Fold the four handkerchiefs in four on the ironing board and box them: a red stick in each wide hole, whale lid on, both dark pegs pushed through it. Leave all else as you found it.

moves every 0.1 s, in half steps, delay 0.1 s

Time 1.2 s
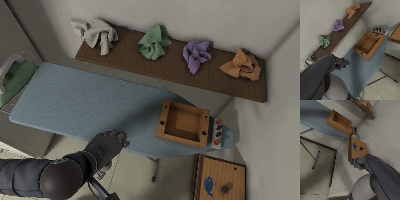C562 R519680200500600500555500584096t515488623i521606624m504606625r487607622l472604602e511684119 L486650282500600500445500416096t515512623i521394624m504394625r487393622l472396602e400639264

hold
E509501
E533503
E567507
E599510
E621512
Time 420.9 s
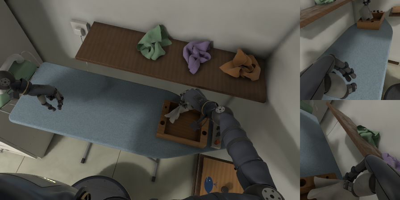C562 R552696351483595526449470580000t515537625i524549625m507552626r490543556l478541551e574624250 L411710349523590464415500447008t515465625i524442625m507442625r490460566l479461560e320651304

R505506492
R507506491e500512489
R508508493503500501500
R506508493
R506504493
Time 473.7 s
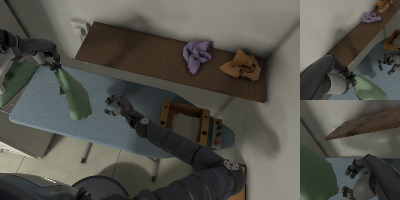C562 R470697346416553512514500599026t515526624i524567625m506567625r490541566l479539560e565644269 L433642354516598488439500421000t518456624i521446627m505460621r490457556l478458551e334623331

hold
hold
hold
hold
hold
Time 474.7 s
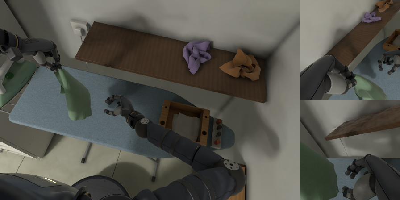C562 R470697346416553512514500599026t515526624i524567625m506567625r490541566l479539560e565644269 L433642354516598488439500421000t518456624i521446627m505460621r490457556l478458551e334623331

hold
hold
hold
hold
hold
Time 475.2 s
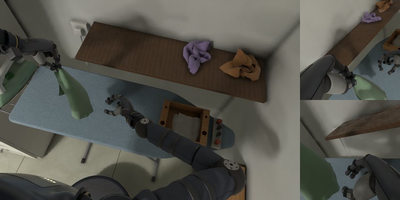C562 R470697346416553512514500599026t515526624i524567625m506567625r490541566l479539560e565644269 L433642354516598488439500421000t518456624i521446627m505460621r490457556l478458551e334623331

hold
hold
hold
hold
hold
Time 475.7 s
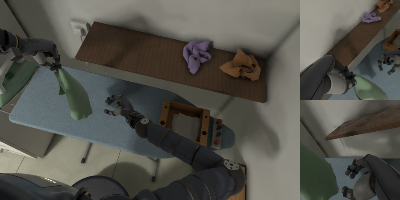C562 R470697346416553512514500599026t515526624i524567625m506567625r490541566l479539560e565644269 L433642354516598488439500421000t518456624i521446627m505460621r490457556l478458551e334623331

hold
hold
hold
R502500499500498500500 L501500497503508501500
L503500497503516503500
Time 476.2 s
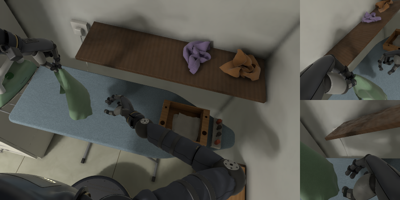C562 R470697346416553512514500599026t515526624i524567625m506567625r490541566l479539560e565644269 L433642354516598488439500421000t518456624i521446627m505460621r490457556l478458551e334623331

R504500500500498500500 L505500496505520502500
R506500500500496500500 L504500494506524504500
R509500501501496502500 L504500492506528504500
R509500501501496502500 L505500492508532504500
R508500499500496500500 L505502492508532505500
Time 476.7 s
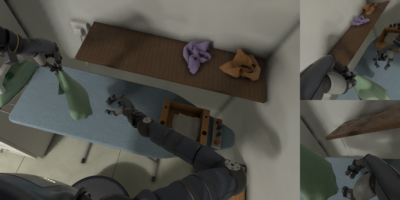C562 R472697346415552509511500599026t515526624i524567625m506567625r490541566l479539560e566643268 L434642352510599490422502437000t518456624i521446627m505460621r490457556l478458551e335624331

R508498499500496500500 L506502493508532505500
R509500501501496502500 L505500492508532504500
R506502500499496503500 L505500492508532504500
R506500500498496501500 L505500492508532505500
R507498502500496500500 L505502492508532505500
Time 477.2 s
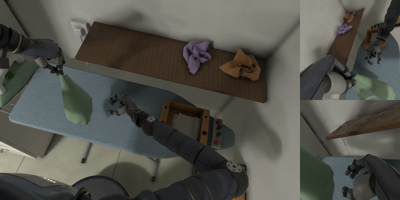C562 R474697346415552506507500600026t515526624i524567625m506567625r490541566l479539560e566642268 L435643350503600496407502463000t517455624i521446627m505459621r490457556l478458551e337624333

R507502502500496500500 L504502492510530503500
R506502500500496500500 L504502492511530502500
R506500500501496502500 L505500490513530501500
R507498502501496502500 L505500490515530499500
R506500500500496500500 L503502490514530497500
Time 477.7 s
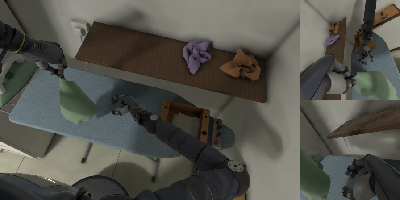C562 R476697346414551503503500600026t515526624i524567625m506567625r490541566l479539560e567641267 L436643349501600507400502492000t517455624i521446627m505460621r490457556l478458551e339626334

R506500500500496500500 L503502490514530497500
R506500500500496500500 L503502490516530498500
R507500502500496500500 L503502490516530498500
R507500502501496502500 L503502490514528497500
R504500500501496502500 L504502492514528497500
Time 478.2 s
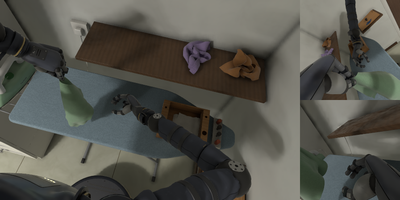C562 R478697346414551499499500600026t515526624i524567625m506567625r490541566l479539560e567641267 L437644347507598520402503521000t517455624i521446627m505460621r490457556l478458551e339628333

R504500500 L504502492515530499500e503500501
R505500502500496500500 L501502491515530499500
R505502502 L501500491516530496500
R503502501500496500500 L502502493514530493500
R503500501500496500500 L500502494512528491500
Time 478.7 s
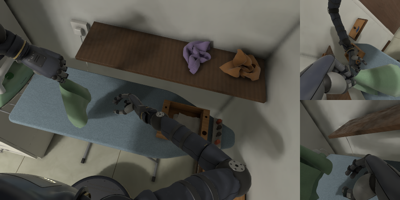C562 R479697346414550497496500600026t515526624i524567625m506567625r490541566l479539560e567640268 L438644345517594530412501547000t517455624i522446627m505460621r490457556l478458551e338629333

R503500501500496500500 L498502494511528489500
R503500503500496500500 L500502494512528487500
R503500501500496500500 L500504496512528487500
R501500502500496500500 L500502496511530489500
R503500501500496500500 L500502496511530489500
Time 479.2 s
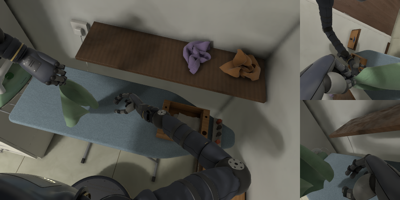C562 R480697347414550493492500600026t515526624i524567625m506567625r490541566l479539560e566639269 L439644343536587534428503569000t517455624i521446627m505460621r490457556l478458551e337634330

R503500501500496500500 L500504494513528489500
R503502501500496500500 L500502496513528489500
R501500502500496500500 L499502496509526490500
R501500502500496500500 L499502498507522491500e497504497
L501502497506516493500
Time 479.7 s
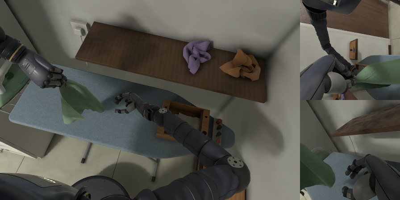C562 R480697347414550490488500599026t515526624i524567625m506567625r490541566l479539560e566639270 L440645342553579530448502586000t517455624i522446627m505460621r490457556l478458551e336637329

R501500502500498500500 L501500497505510496500
L499500498503506497500
hold
hold
hold
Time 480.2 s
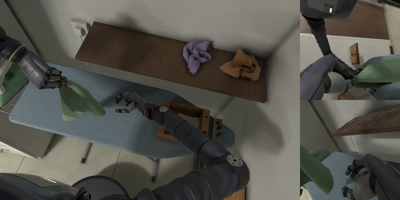C562 R480697347414550489487500599026t515526624i524567625m506567625r490541566l479539560e566639271 L440645342558576529455500589000t517455624i522446627m505460621r490457556l478458551e336638329

hold
hold
hold
hold
hold
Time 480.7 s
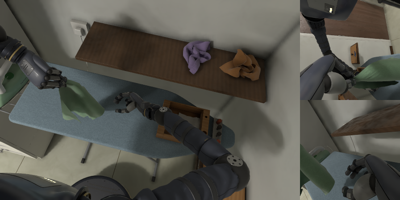C562 R480697347414550489487500599026t515526624i524567625m506567625r490541566l479539560e566639271 L440645342558576529454500589000t517455624i522446627m505460621r490457556l478458551e336638329

hold
hold
hold
hold
hold
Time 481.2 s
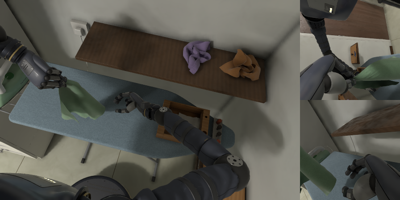C562 R480697347414550489487500599026t515526624i524567625m506567625r490541566l479539560e566639271 L440645342558576529454500589000t517455624i522446627m505460621r490457556l478458551e336638329

hold
hold
hold
hold
hold
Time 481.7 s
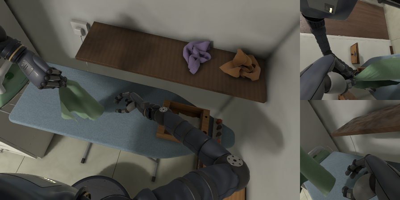C562 R480697347414550489487500599026t515526624i524567625m506567625r490541566l479539560e566639271 L440645342558576529454500589000t517455624i522446627m505460621r490457556l478458551e336638329

hold
hold
hold
hold
hold
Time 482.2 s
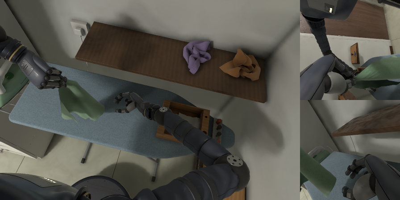C562 R480697347414550489487500599026t515526624i524567625m506567625r490541566l479539560e566639271 L440645342558576529454500589000t517455624i522446627m505460621r490457556l478458551e336638329

hold
hold
hold
hold
hold
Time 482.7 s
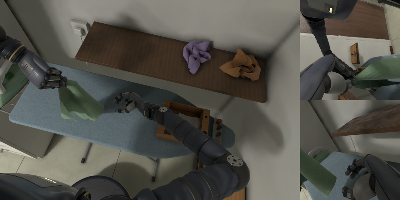C562 R480697347414550489487500599026t515526624i524567625m506567625r490541566l479539560e566639271 L440645342558576529454500589000t517455624i522446627m505460621r490457556l478458551e336638329

hold
hold
hold
hold
hold
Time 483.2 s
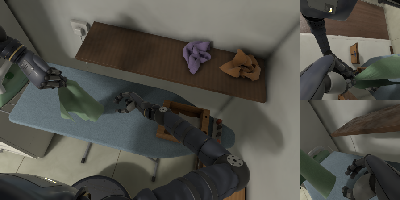C562 R480697347414550489487500599026t515526624i524567625m506567625r490541566l479539560e566639271 L440645342558576529454500589000t517455624i522446627m505460621r490457556l478458551e336638329

hold
R499500498
R498500488500506500500 L501500504500498500500
R498498477500512500500 L503500507501494502500
R497496469500516500500 L504498511501492502500
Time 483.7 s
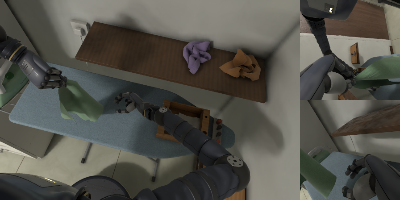C562 R480697346414550492490500600026t515526624i524567625m506567625r490541566l479539560e567639268 L440645343557577530453500588000t517455624i522446627m505460621r490457556l478458551e336638329

R492496462501520502500 L505498513500490500500
R485496461499522503500 L506500515498488501500
R483496461499524503500 L504500516499488503500
R483496466501524502500 L504498516501488502500
R482496468501524502500e497532456 L504500516500486500500
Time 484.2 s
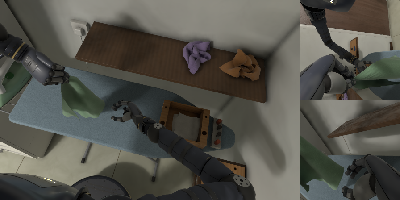C562 R477696337413549509510500599026t515526624i524567625m506567625r490541566l479539560e569646254 L441645347552578535444500583000t517455624i522446627m505460621r490457556l478458551e337637330

R479494472501526502500e492530467 L506500515500486500500
R474494476501526502500e486536475 L506500515501488502500
R466496483501524502500 L506500515499488503500
R460498489501524502500 L504500516498486501500
R458496496501522502500 L503498514500488500500
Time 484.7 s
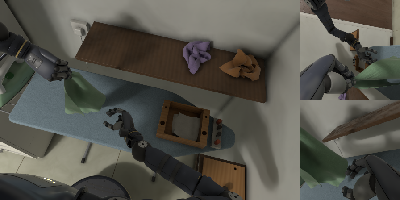C562 R470695331417548529533500594026t515526624i524567625m506567625r490541566l479539560e564657249 L442645351547579541435500576000t518455624i521446627m505460621r490457556l478458551e338636330

R460496502501518502500 L502500512500490500500
R469498503500514500500 L501500508500492500500
R477498502500510500500 L502500506500494500500
R487500500
R497500499500502500500
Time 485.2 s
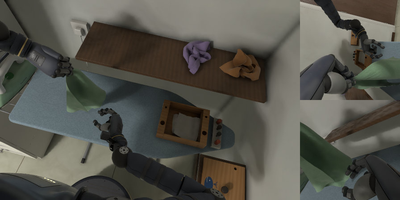C562 R462694332422547541546500589026t515526624i524567625m506567625r490541566l479539560e557666252 L443645354544579544429500570000t518455624i521446627m505460621r490457556l478458551e338636331

hold
R500500500
hold
hold
hold
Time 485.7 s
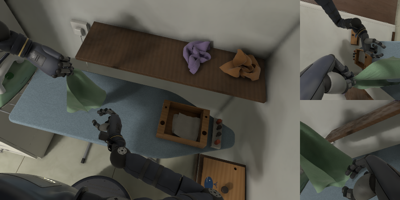C562 R462694332422547541547500588026t515526624i524567625m506567625r490541566l479539560e557666252 L443645354544578544429500570000t518455624i521446627m505460621r490457556l478458551e338636331

hold
hold
hold
hold
hold
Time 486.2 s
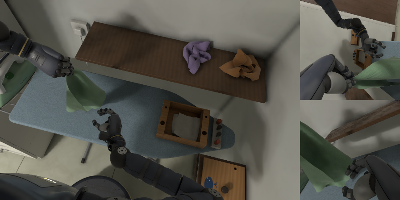C562 R462694332422547541547500588026t515526624i524567625m506567625r490541566l479539560e557666252 L443645354543579544429500570000t518455624i521446627m505460621r490457556l478458551e338636331

hold
hold
hold
hold
hold
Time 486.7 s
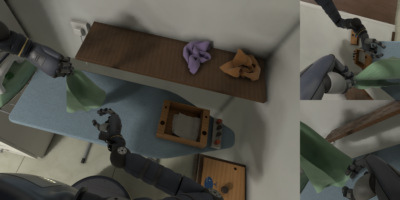C562 R462694332422547541547500588026t515526624i524567625m506567625r490541566l479539560e557666252 L443645354543579544429500570000t518455624i521446627m505460621r490457556l478458551e338636331

hold
hold
R498498501
R495496504
R491492510
R484490514
